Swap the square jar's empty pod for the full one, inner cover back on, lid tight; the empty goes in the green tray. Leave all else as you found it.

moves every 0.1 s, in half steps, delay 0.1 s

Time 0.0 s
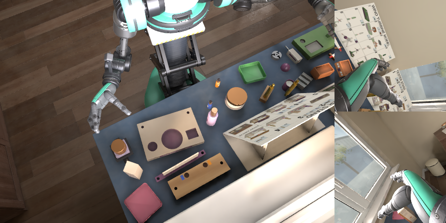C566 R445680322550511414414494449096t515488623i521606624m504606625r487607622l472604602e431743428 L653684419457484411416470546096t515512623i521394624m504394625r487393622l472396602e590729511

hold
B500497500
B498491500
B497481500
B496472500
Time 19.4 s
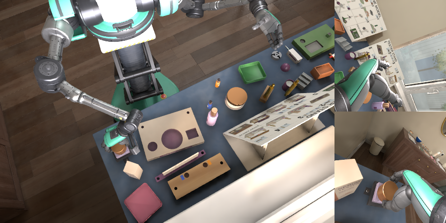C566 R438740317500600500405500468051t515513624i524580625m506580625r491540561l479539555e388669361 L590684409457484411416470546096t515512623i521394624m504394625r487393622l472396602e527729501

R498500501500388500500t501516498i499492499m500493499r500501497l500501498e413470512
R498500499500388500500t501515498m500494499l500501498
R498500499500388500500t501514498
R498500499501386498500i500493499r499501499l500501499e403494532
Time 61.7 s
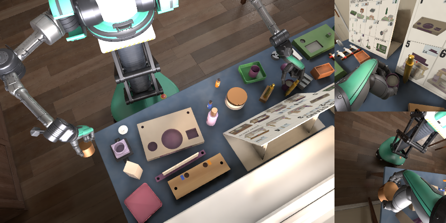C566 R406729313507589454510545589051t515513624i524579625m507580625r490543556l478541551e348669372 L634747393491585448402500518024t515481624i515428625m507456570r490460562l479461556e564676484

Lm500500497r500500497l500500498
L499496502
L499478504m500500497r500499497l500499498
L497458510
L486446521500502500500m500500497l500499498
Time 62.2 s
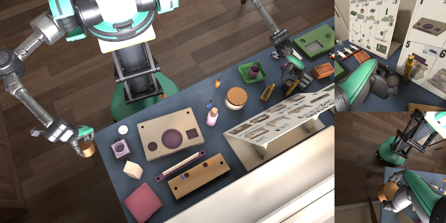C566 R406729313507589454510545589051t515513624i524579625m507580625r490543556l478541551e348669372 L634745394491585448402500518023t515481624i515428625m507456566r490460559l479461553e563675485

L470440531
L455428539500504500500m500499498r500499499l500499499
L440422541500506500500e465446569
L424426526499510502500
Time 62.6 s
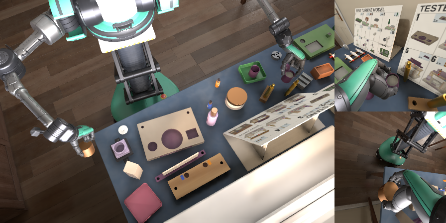C566 R406729313507589454510545589051t515513624i524579625m507580625r490543556l478541551e348669372 L629733400491585448402501519023t515481624i515428625m507456563r490459557l478459551e560666494

L412436504499514502500r499499499l500499500
L404448479500518500500
Rt502521497m499489498 L402458463500522500500
L401464455501522502500
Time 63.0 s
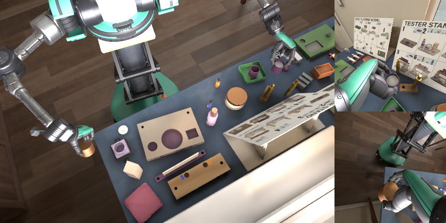C566 R406728313507588454510545589051t515513624i524579625m507580625r490543556l478541551e348669372 L611719401487585449404501527024t515481624i515428625m507455562r490458556l478458551e553658505

L402466451501522502500
L402468449499520502500
L402470451500520500500
L402472451500518500500
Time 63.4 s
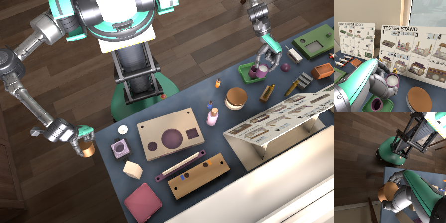C566 R406729313507589454510545589051t516513624i524579625m505580625r490543556l478541551e348669372 L591712391479585452409500541024t515481624i515428625m507455562r490458556l478458551e553657505

L402474449499518502500
L403478447499516502500
L401482446500516500500
L401486446500514500500
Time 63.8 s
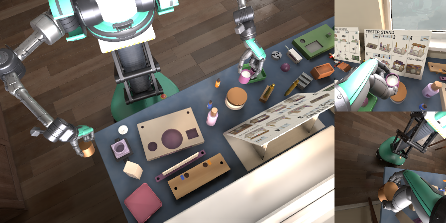C566 R406728313507588454510545589051t516513624i524579625m505580625r490543556l478541551e348669372 L572707382473585455414500551024t515481624i515428625m507455562r490458556l478458551e556660500

L403490447498512501500
L403492447498510501500
L401494446500510500500
L402496445500510500500
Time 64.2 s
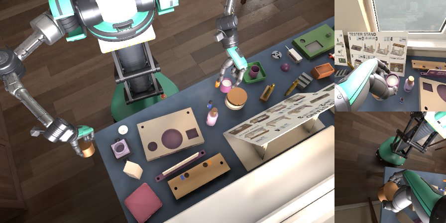C566 R406728313507588454510545589051t516513624i524579625m505580625r490543556l478541551e348669372 L549704369468585457420500560024t515481624i515428625m507455562r490458556l478458551e562669488

Rt500521497 L402496443500510500500e512560399
L402496445500510500500
L402494445498510499500
L403498447499508502500
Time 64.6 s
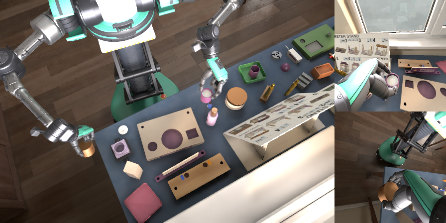C566 R406728313507588454510545589051t515513624i524579625m505580625r490543556l478541551e348669372 L530704358466585460424500565024t515481624i515428625m507455562r490458556l478458551e565682467

L403498445499508502500
L401500446498510499500
L400504448498510499500e457522402
L400510450500510500500e453514409
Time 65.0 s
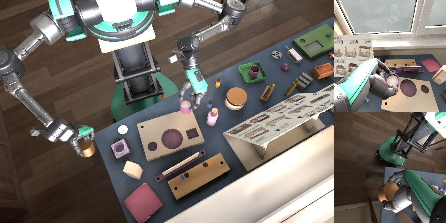C566 R406729313507589454510545589051t515513624i524579625m505580625r490543556l478541551e348669372 L510703347463585462428500570024t515481624i515428625m507455562r490458556l478458551e559691444

L399516452500510500500e448514414
L399522454500510500500e443516423
L400526457499510502500e441516431
L401530459498510501500e440516441
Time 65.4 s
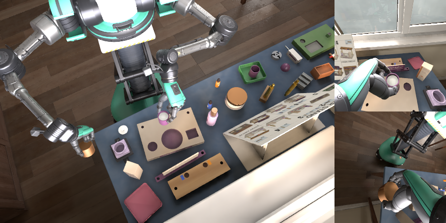C566 R406729313507589454510545589051t515513624i524579625m505580625r490543556l478541551e348669372 L485707335460585466434500575024t515481624i515428625m507455562r490458556l478458551e548694425

L403538462498512499500e438518447
L402540463498512499500e435516452
L404542466499512502500e434516456
L404544466499512502500e431514459
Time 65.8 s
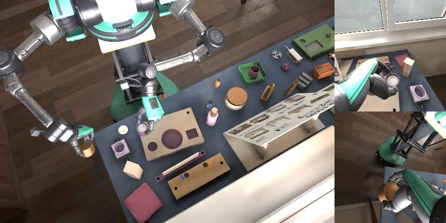C566 R406729313507589454510545589051t515513624i524579625m505580625r490543556l478541551e348669372 L464714326458585469441500581024t515481624i515428625m507455562r490458556l478458551e535697413

L406546465499510502500e429512465
L414542467498510501500
L426542475498508501500
L454544485500504500500
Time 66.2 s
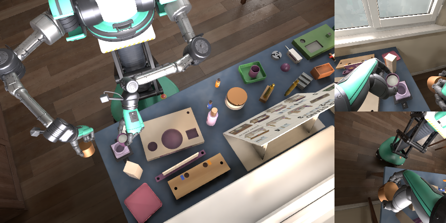C566 R406728313507588454510545589051t515513624i524579625m505580625r490543556l478541551e348668372 L446723320455585472447500585024t515481624i515428625m507455562r490458556l478458551e520699405

L483538493500502500500
L499524498
hold
hold
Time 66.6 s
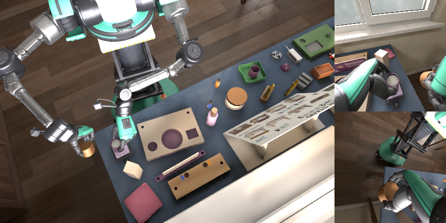C566 R406729313507589454510545589051t515513624i524579625m505580625r490543556l478541551e348669372 L438731317455585474450500587024t515481624i515428625m507455562r490458556l478458551e514702404

hold
hold
L501504502
L501508502
Rt500520497m501489498 L501510502
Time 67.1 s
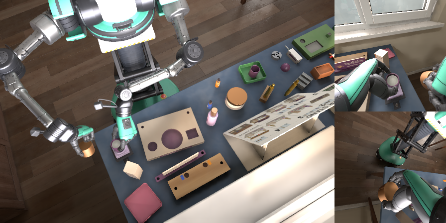C566 R406729313507589454510545589051t515513624i524579625m505580625r490543556l478541551e348669372 L438732317455585473450500586024t515481624i515428625m507455562r490458556l478458551e515703404

L502508501
L500510500
L500510500
L500510500
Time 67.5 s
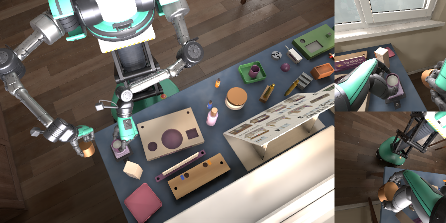C566 R406729313507589454510545589051t514513624i524579625m506581625r490543556l478541551e348669372 L438734317455585473450500586024t515481624i515428625m507455562r490458556l478458551e515704405

L500510500
L499510502
L499510502e502500499
L500512500e502498499
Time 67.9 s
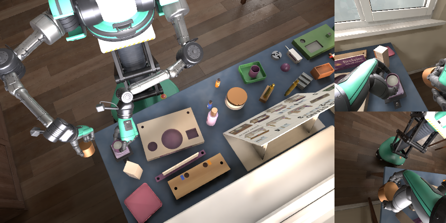C566 R406729313507589454510545589051t514513624i524579625m506581625r490543556l478541551e348669372 L438736317455585473450500586024t515481624i515428625m507455562r490458556l478458551e514705405

L500512500
L500508500
L501510502
L502510501
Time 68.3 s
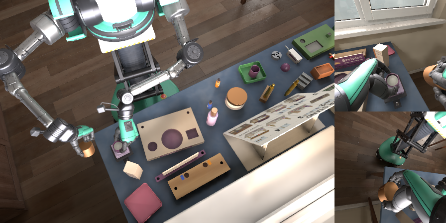C566 R406728313507589454510545589051t514513624i524579625m506581625r490543556l478541551e348669372 L438739317455585473450500587024t515481624i515428625m507455562r490458556l478458551e515705405

L500512500
L500512500
L499510502
Rt502520497 L500510500
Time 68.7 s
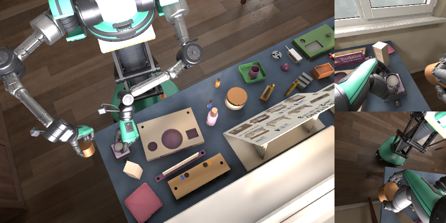C566 R406729313507589454510545589051t514513624i524579625m506581625r490543556l478541551e348669372 L438741317455585473450500586024t515481624i515428625m507455562r490458556l478458551e514706406

L500510500
hold
L500500500
hold
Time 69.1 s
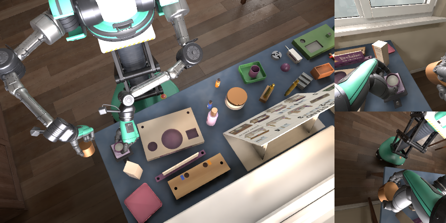C566 R406728313507588454510545589051t515513624i524579625m506581625r490543556l478541551e348669372 L438743317454585473450501587024t516480624i515428625m507455562r490458556l478458551e514707406

L500500500
hold
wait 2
Lt502484497i502516497r500499500
Lt501493499i501507499
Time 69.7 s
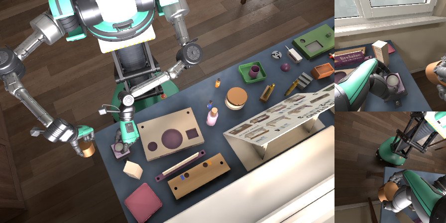C566 R406729313507589454510545589051t515513624i524579625m506581625r490543556l478541551e348669372 L438743317455585473450500587024t516480624i515428625m507455562r490458556l478458551e514707406

Lt500501500i500499500r500501500
Lr500501500
Lt500502500i500499500
Lt500502500i500498500
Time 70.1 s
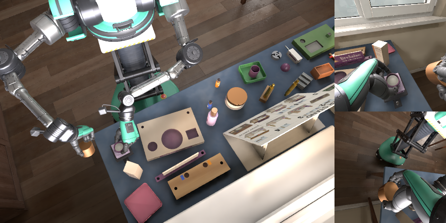C566 R406729313507589454510545589051t515513624i524579625m506581625r490543556l478541551e348669372 L438743317455585473450500586026t516482624i515426626m507455562r490458556l478458551e514707406

Lt500504500i500496500
Lt499506500i500493500m500501505r500500503l501502502
Lt499504500i500495500m500501506r500501504l500501503
Lt499501500m500499507r500501507l501502505
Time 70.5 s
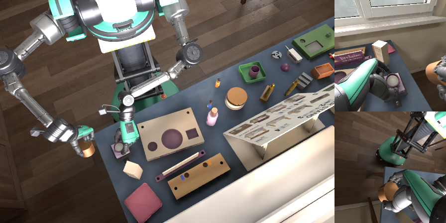C566 R406729313507589454510545589051t515513624i524579625m506581625r490543556l478541551e348669372 L438743317455585473450500586031t516485624i515423626m507455562r490458556l478458551e514707406

L499498502m500500506
Rt503520497m500489498 L501486502t500501500i500498500m500500505r500500504l500500502
L503468503m500501504r500500502l500500502
L509460505r500500502
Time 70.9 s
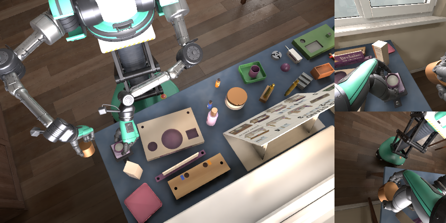C566 R406729313507589454510545589051t515513624i524579625m506580625r490543556l478541551e348669372 L438742317455585473450500586035t515487624i515419626m507456572r490459564l479460556e514707406

L512464508
L510476507l500500502
hold
hold
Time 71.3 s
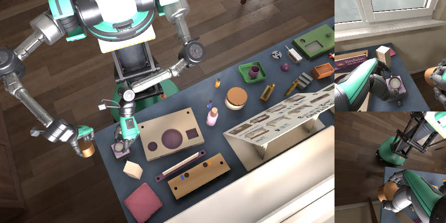C566 R406728313507589454510545589051t516513624i524579625m506580626r490543556l478541551e348669372 L440735318455585473450500586036t515489624i515418626m507456574r490459566l478460558e517705406

L500500500
Rt500520497
Lt500501500i500498500l501501500
Lt500507501i500491501
Lt500516500i500484500
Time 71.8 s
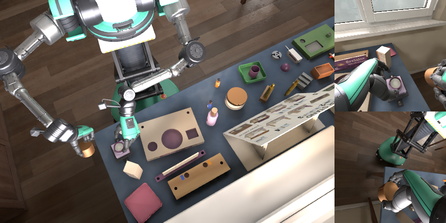C566 R406729313507589454510545589051t516513624i524579625m506580626r490543556l478541551e348669372 L440735319455585473450500587037t515489624i515418626m507456574r490459566l478461560e517705406

Lt500520499i500482499
Lt500516498i500486498
Lt500509498
hold
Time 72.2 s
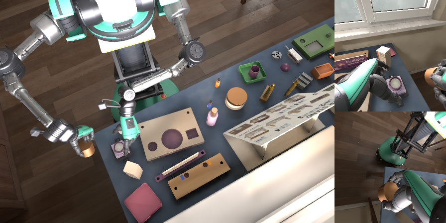C566 R406729313507589454510545589051t516513624i524579625m506580626r490543556l478541551e348669372 L440735319455585473450500586067t515509624i515397625m507456574r490460566l479461559e517705406

hold
hold
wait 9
Rt499520497
hold
